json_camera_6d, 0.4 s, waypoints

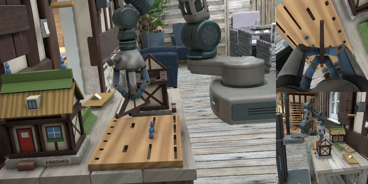R -19 9 1127, 9 96 25, -14 -24 96, 17, tips 0 -18 156, 18 0 156, 0 18 156, -18 0 156. Base. Camera 460, -10 -96 -25
{"arm": {"position": [-0.019, 0.009, 1.127], "rotation": [-0.986, 0.121, -0.111, -0.137, -0.241, 0.961], "gripper": 0.017, "thumb": [0.000, -0.018, 0.156], "index": [0.018, 0.000, 0.156], "middle": [0.000, 0.018, 0.156], "ring": [-0.018, 0.000, 0.156]}, "base": [0.000, 0.000, 0.000]}

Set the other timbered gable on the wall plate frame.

{"arm": {"position": [0.007, -0.064, 1.218], "rotation": [-0.945, 0.004, 0.326, 0.312, -0.282, 0.907], "gripper": 0.002, "thumb": [0.000, -0.005, 0.149], "index": [-0.002, -0.001, 0.145], "middle": [0.000, -0.001, 0.146], "ring": [0.000, -0.001, 0.146]}, "base": [0.000, 0.000, 0.000]}
